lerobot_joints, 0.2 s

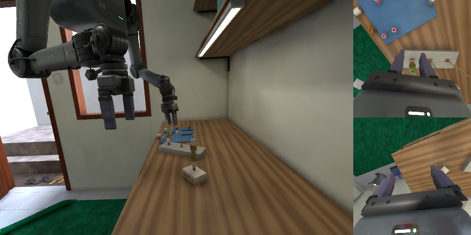R joints -33 -5 9 131 5 -98 -15, 240 -290 298, 0 0 -100, 0 100 0, 94. L joints -14 31 -31 104 -33 -75 -46, 261 230 156, 8 15 -98, 89 -46 0, 40. Torso joints 734. Base. Camera 488 -696 394, -20 96 -21, 98 20 -6
{"right_j1.pos": -32.6, "right_j2.pos": -4.8, "right_j3.pos": 8.6, "right_j4.pos": 131.3, "right_j5.pos": 4.7, "right_j6.pos": -98.3, "right_j7.pos": -14.6, "right_grip.pos": 100, "left_j1.pos": -13.9, "left_j2.pos": 31.4, "left_j3.pos": -31.0, "left_j4.pos": 104.0, "left_j5.pos": -33.0, "left_j6.pos": -74.5, "left_j7.pos": -46.4, "left_grip.pos": 43, "t1.pos": 734.1, "forward.pos": 0.0, "left.pos": 0.0, "turn_left.pos": 0.0}

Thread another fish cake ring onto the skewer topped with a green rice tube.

{"right_j1.pos": -32.7, "right_j2.pos": -4.7, "right_j3.pos": 8.5, "right_j4.pos": 131.2, "right_j5.pos": 4.7, "right_j6.pos": -98.3, "right_j7.pos": -14.4, "right_grip.pos": 100, "left_j1.pos": -19.2, "left_j2.pos": 33.8, "left_j3.pos": -22.0, "left_j4.pos": 102.8, "left_j5.pos": -38.4, "left_j6.pos": -66.3, "left_j7.pos": -47.7, "left_grip.pos": 43, "t1.pos": 734.2, "forward.pos": 0.0, "left.pos": 0.0, "turn_left.pos": 0.0}
